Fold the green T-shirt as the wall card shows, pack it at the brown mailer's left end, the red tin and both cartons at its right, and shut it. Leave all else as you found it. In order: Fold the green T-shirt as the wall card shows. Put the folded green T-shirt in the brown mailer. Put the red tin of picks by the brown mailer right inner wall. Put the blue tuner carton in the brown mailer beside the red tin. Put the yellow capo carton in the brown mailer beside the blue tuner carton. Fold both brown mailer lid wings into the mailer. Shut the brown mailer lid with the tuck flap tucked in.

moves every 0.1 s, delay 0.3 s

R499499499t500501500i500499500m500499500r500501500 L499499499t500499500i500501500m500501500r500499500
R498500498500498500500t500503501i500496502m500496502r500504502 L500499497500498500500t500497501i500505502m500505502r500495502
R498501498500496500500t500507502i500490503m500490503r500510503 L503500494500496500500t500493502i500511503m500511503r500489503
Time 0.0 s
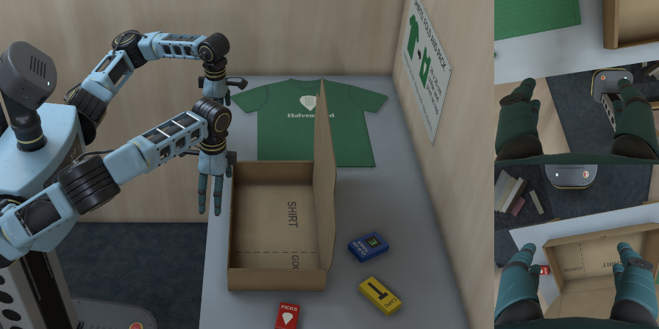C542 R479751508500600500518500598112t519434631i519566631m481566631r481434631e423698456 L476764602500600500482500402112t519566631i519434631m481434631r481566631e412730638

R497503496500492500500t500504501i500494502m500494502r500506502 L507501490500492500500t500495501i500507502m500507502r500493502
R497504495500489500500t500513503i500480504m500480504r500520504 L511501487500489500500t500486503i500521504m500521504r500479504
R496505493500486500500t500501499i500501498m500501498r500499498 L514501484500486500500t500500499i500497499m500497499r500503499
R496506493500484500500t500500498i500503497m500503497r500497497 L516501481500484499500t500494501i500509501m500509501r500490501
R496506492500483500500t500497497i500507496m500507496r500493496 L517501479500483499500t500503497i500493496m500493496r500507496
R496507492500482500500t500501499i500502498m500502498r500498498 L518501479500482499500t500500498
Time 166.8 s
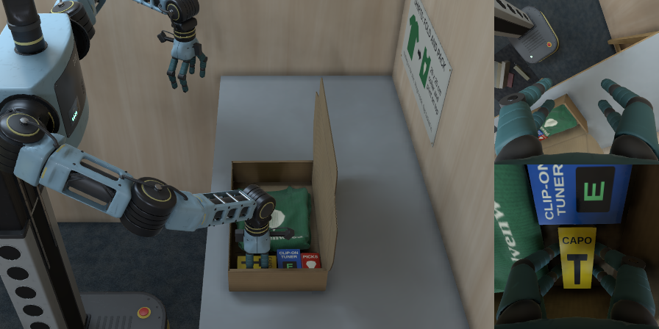C542 R504805495500600500500500400040t519473631i519529631m481529631r481473631e449713456 L457739611500600500551500586069t518542631i519458631m481457631r481543631e394683656

Rt500506498i500491498m500491498r500509498
Rt500500499i500497499m500497499r500502499
Rt500495500i500503500m500503500r500496500
Rt500494500i500504500m500504500r500494500
Rt500495500i500504500m500504500r500495500
hold
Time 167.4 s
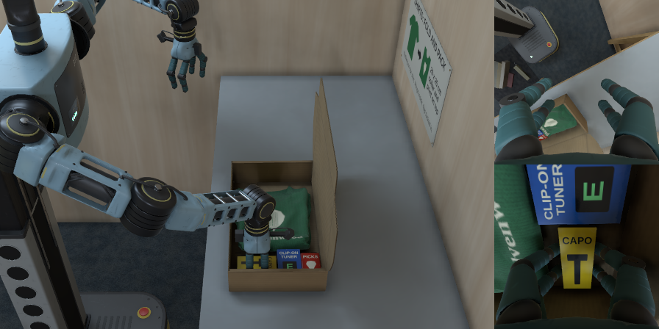C542 R504805495500600500500500400041t519473631i519529631m481529631r481472631e449713456 L457739611500600500551500586069t518542631i519458631m481457631r481543631e394683656

Rt500499500i500501500m500501500
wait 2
R499494499
R499488499
R499478499
R499472499r500501500
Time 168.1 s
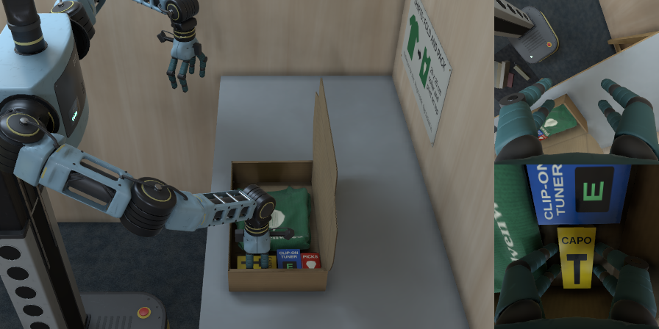C542 R504805495500600500500500400051t519466631i519533631m481533631r481467631e449713456 L457739611500600500551500586069t518542631i519458631m481457631r481543631e394683656

R499467498500502500500t500504500i500494499m500494499r500506499
R500465498500503500500i500495500m500495500r500505500
R501464497500504500500t500505500i500495500m500495500r500505500
R501465496500504500500t500501500i500498500m500498500r500502500
R501470496500504501500t500505499i500493499m500493499r500507499
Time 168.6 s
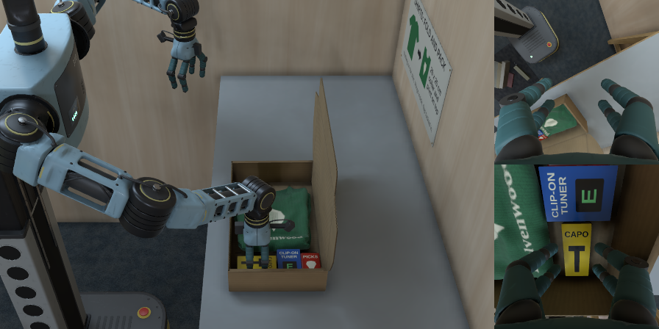C542 R504795495500600500499500400047t519468631i519531631m481531631r481469631e450707450 L457739611500600500551500586069t518542631i519458631m481457631r481543631e394683656

R501478496t500501500i500498500m500498500r500502500
R500487498501502501500t500504499i500494499m500494499r500507499
Rt500501500i500499500m500499500r500501500
Rt500504500i500494499m500494499r500506499
Rt500500501i500502501m500502501r500497501
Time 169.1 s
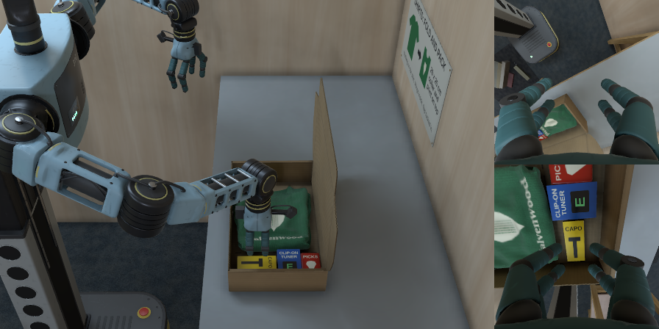C542 R505783494500600500494500400036t519473630i519525630m481525630r481475630e450703446 L457739611500600500551500586069t518542631i519458631m481457631r481543631e394683656

Rm500503501
Ri500504501
R500498499500501499500
R505492501501505498500
R514479503502512496500e500501501
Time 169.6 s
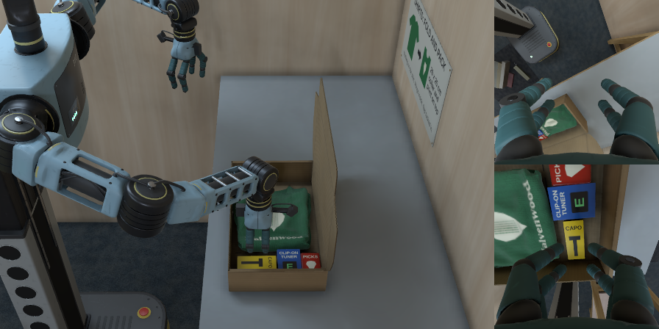C542 R505782494500600501494501400034t519474631i519524631m481524631r481475631e450702445 L457739611500600500551500586069t518542631i519458631m481457631r481543631e394683656

R524464505505522493500e499501499
R534448502507533490500e499504499
R542433495510544488500e498503497
R546423483512552488500e497503496
R545418469515558488500e497504495
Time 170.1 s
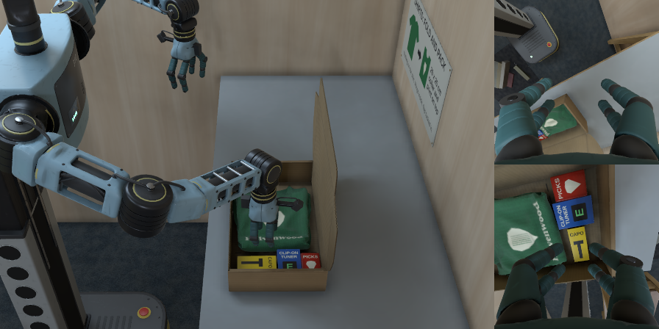C542 R510774495505600503478504403035t519474631i519526631m481526631r481474631e450702445 L457739611500600500551500586069t518542631i519458631m481457631r481543631e394683656

R540420456517561490500e496503493
R532427446517560491500e496504493
R523439443516555493500e496503493
R515452447514546495500e496503494
R508468460511533497500e498502496
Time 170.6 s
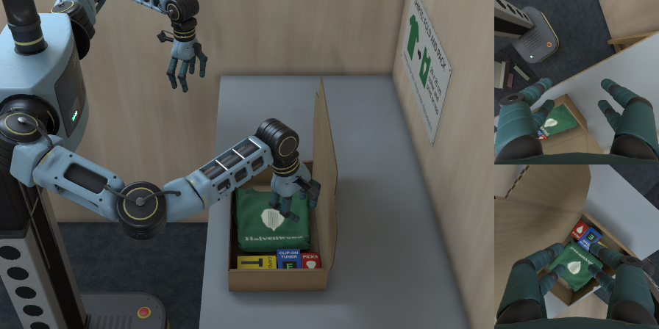C542 R529742485527596510419528448035t519474631i519526631m481526631r481474631e449703443 L457739611500600500551500586069t518542631i519458631m481457631r481543631e394683656

R503482475507520499500e499501499
R500492489
hold
hold
hold
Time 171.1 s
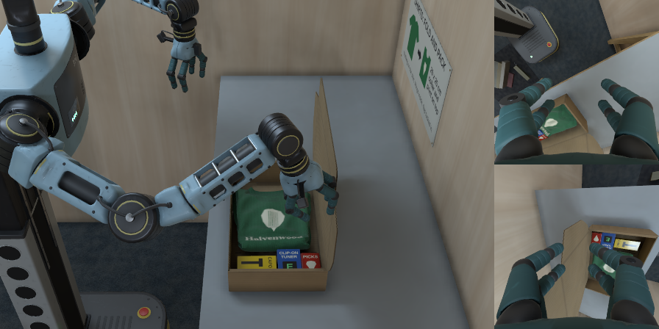C542 R535726468537593509407537502035t519474631i519526631m481526631r481474631e447704440 L457739611500600500551500586069t518542631i519458631m481457631r481543631e394683656

hold
hold
L505497501501502499500
L519492506504506496500
L541484510508514491500
Re501499501 L564474511513522487500e542493493
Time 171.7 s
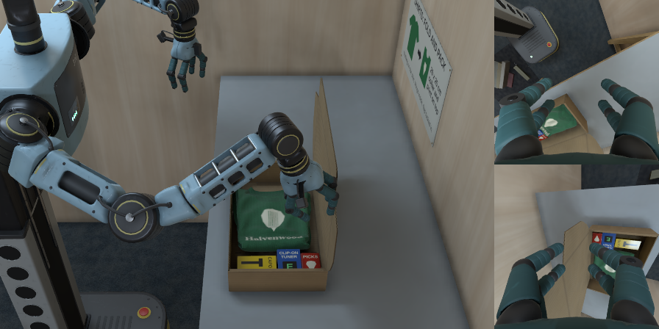C542 R535726467537593508407537503035t519474631i519526631m481526631r481474631e447704440 L457739611500600500551500586069t518542631i519458631m481457631r481543631e394683656

L586463506516529483500e557495487
L601454494516534481500e567501480
L609449480515537480500e573508471
Re501499501 L607451467512538481500e574518461
L598460459508537484500e569529453
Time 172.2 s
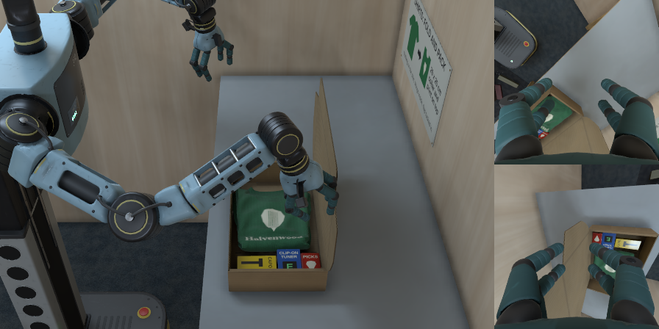C542 R535726468537593508407537503035t519474631i519526631m481526631r481474631e447704440 L480730615516598512570480569069t518542631i519458631m481457631r481543631e406681653

L584476456504533488500e561537447
L567497459500528494500e549542445
L549516465497523499500e538542446
L533530472495519503500e526541451
L520535478495514504500e516534460
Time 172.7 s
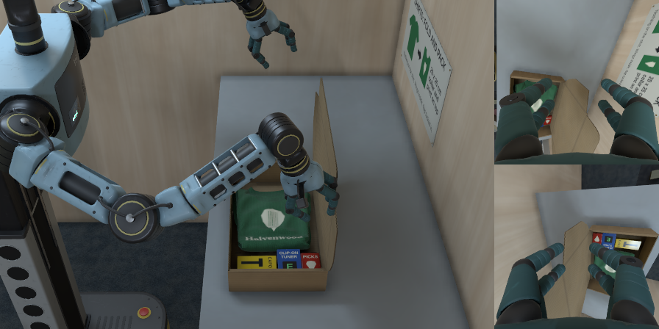C542 R535726467537593508407537503035t519474631i519526631m481526631r481474631e447704440 L522713601542590508587457523069t518542631i519458631m481457631r481543631e435688637

L510531485496510504500e509525471
L503520491e505514483
L500509496
hold
hold
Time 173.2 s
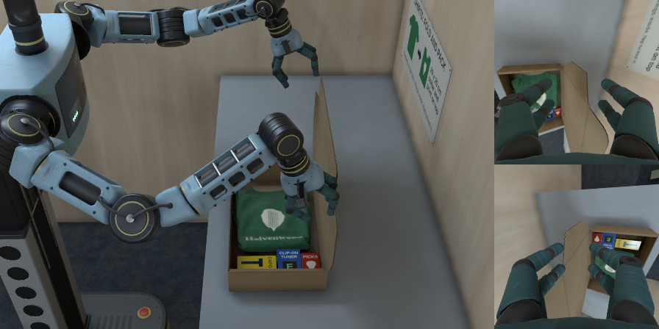C542 R535726467537593508407537503035t519474631i519526631m481526631r481474631e447704440 L534725589537593492593463504069t518542631i519458631m481457631r481543631e447704617

R499500500 L499499499t500499500i500501500m500501500r500499500
R502500500 L501499499t500497500i500504500m500505500r500496500
R505500500 L504499498t500492500i500511500m500512500r500489500
R508499500 L508500498t500497500i500504500m500504500r500496500
R510500500499500499500 L510501497t500489499i500516498m500516498r500484498
R512500500 L512501497t500496500i500503500m500502500r500497500
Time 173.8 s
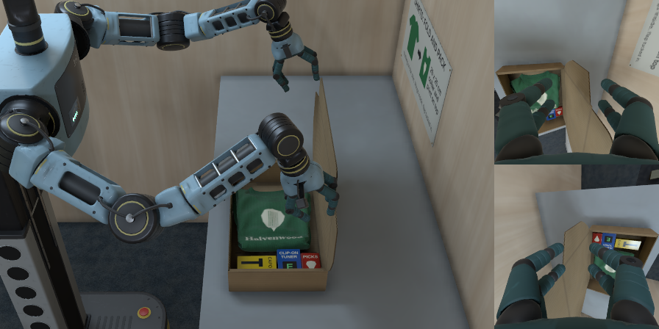C542 R535726467537593509407537503035t519474631i519526631m481526631r481474631e447704440 L535726589537592492593463504067t518542631i519458631m481458631r481542631e447704616

R512501501 L512500497t500492499i500511498m500511498r500489498
R512501501 L512501497t500497501i500501501m500501501r500499501
R511502501r500501500 L511502497t500494499i500510498m500510498r500490498
R509503501 L509503498t500497501i500502501m500502501r500498501
R508504501t500501500i500499500m500499500 L508504498500500499500t500496499i500507499m500507499r500493499
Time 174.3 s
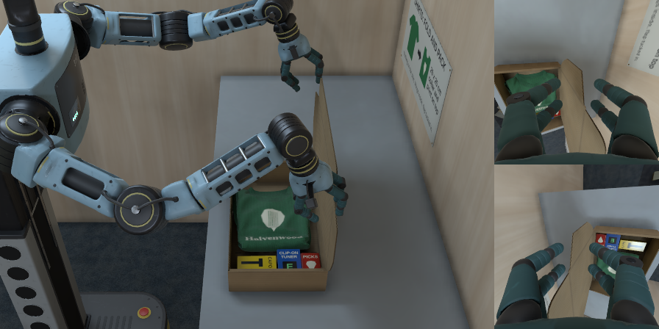C542 R540726467537592508407537503035t519474631i519526631m481526631r481474631e450701444 L540726588537593492593463503043t518531630i519471630m481471630r481529630e450701612

R506506500t500504499i500494499m500494499r500506499 L506506499t500488497i500517495m500517495r500483495
R505509501t500504500i500496500m500496500r500503500 L505509499t500496501i500502501m500502501r500498501
R504512501t500503499i500496499m500496499r500505499 L504512499t500498501
R502514501t500503500i500498500m500498500r500502500 L503514499t500499501i500502501m500502501r500498501
R501514501i500496499m500496499r500504499 L501514499t500501500i500498501m500498501r500502501
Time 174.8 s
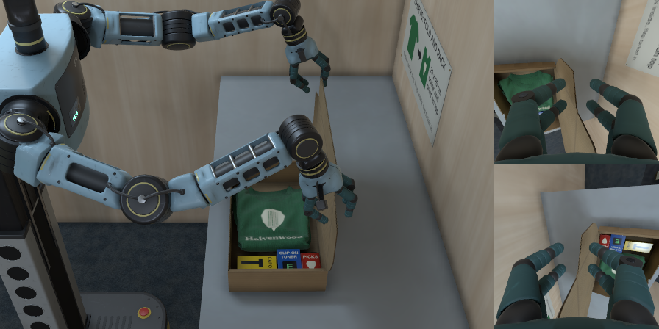C542 R545728468537592508407537503031t519476631i519523631m481524631r481477631e452699448 L544728587538592492593463503022t518521629i519483629m481483629r481517629e452699608

R499514501t500503501i500498501m500497501r500502501 L499514499t500495499i500508498m500507498r500492498
R498513502t500501500i500497500m500497500r500504500 L498513498t500498501i500498501m500498501r500501501
R498513502t500502501i500498501m500498501r500502501 L498513499t500495499i500507498m500507498r500493498
R498512501t500503499i500496499m500496499r500504499 L498512499t500499501i500498501m500498501r500502501
R498512501t500502500i500499500m500499500r500501500 L498512499t500496499i500507498m500507498r500493498
